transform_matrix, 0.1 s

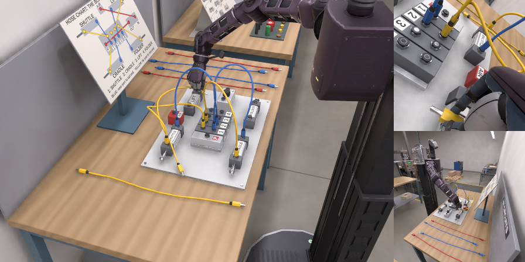R 458 -391 951, -8 -8 -99, 38 92 -11, 4, tips 15 26 105, 15 47 106, 5 38 53, -8 36 47, -19 35 43. Base. Camera 392 937 1839, 5 -77 -64, -100 -6 -1
matrix: -0.921 0.380 -0.082 0.458 0.386 0.919 -0.081 -0.391 0.044 -0.106 -0.993 0.951; gripper: 0.004; thumb: 0.015 0.026 0.105; index: 0.015 0.047 0.106; middle: 0.005 0.038 0.053; ring: -0.008 0.036 0.047; little: -0.019 0.035 0.043
base: 0.000 0.000 0.000

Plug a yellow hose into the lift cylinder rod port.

matrix: -0.924 0.373 0.090 0.459 0.366 0.927 -0.087 -0.397 -0.116 -0.048 -0.992 0.966; gripper: 0.000; thumb: 0.016 0.047 0.097; index: 0.017 0.027 0.096; little: -0.018 0.036 0.043
